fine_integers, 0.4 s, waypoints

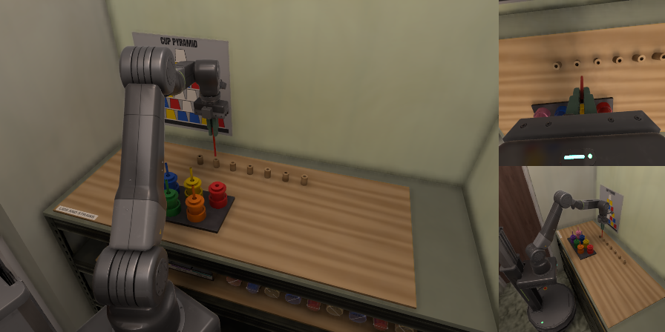R 640 280 189, 0 0 -100, 29 -96 0, 7. Base. Camera -145 -439 826, 65 47 -60, 58 -82 -1
63974,27985,18919,31069,4615,14,699,0,0,0

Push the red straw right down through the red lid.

52311,17630,21729,31079,4617,41,703,4,-4,1
